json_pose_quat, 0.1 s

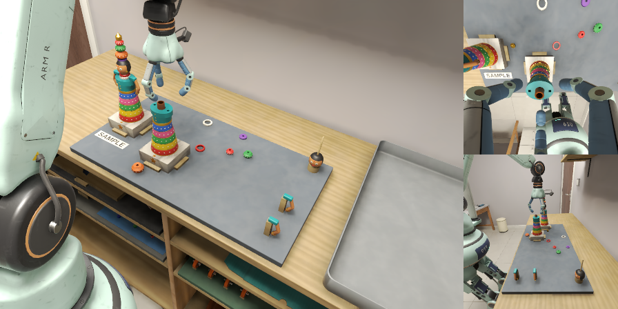R 447 146 235, -3 -1 -100, -50 -86 2, 67, tips 0 -41 145, 36 21 144, -36 21 144. Base. Camera -107 -354 678, 66 35 -67, 52 -85 7
{"arm": {"position": [0.447, 0.146, 0.235], "rotation": [0.009, 0.965, -0.260, -0.014], "gripper": 0.067, "thumb": [0.000, -0.041, 0.145], "index": [0.036, 0.021, 0.144], "middle": [-0.036, 0.021, 0.144]}, "base": [0.000, 0.000, 0.000]}

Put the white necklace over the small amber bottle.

{"arm": {"position": [0.490, 0.147, 0.229], "rotation": [0.009, 0.966, -0.260, -0.010], "gripper": 0.068, "index": [0.036, 0.021, 0.145]}}
